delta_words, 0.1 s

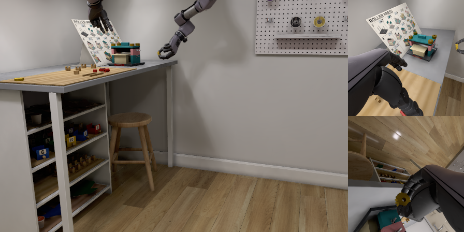R -80 130 2045, -92 36 16, 13 68 -72, 27, tips 16 27 124, 22 68 125, 5 68 125, -12 43 56, -28 40 50. L -326 -12 1724, 39 91 16, 44 -3 -90, 96, tips 15 10 124, 26 -104 125, 5 -104 126, -11 -40 66, -27 -38 59. Base. Camera 998, 0 24 97, 100 1 0

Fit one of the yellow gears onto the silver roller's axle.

R left 41 up 1 near 14 tipnear 5 cw 10 tipleft 13 close 15t501516496i499490497m500493497r500500500l500500500 L right 0 tipaway 0t500501500i500500501m500501500r500500500l500500500 B500500500
